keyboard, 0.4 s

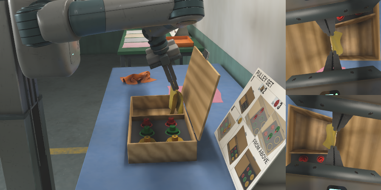R 115 416 1269, 32 94 14, 94 -33 2, 2. L 114 415 1358, 33 93 -14, -94 33 -2, 3. Base. Camera 1379, -1 33 94, 100 4 0

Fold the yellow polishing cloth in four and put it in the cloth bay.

R> d2 f8 l1 x2 L> d2 f8 x3
